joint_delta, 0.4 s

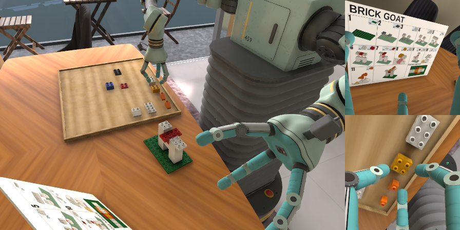R joints 93 59 -109 132 -128 91 54, 358 -263 812, 0 0 -100, -99 12 0, 45, tips 0 -31 146, 26 15 146, -27 15 146. L joints -37 98 38 130 -161 53 24, 539 398 1049, 92 -2 -39, 30 -57 76, 142, tips 0 82 147, 71 -41 147, -71 -41 147. Torso joints 289. Base. Camera 718 524 1345, -38 -66 -65, -88 47 4

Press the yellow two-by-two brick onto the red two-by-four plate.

R457490490479468469508499t500501500i500500500m500500500 B500500500
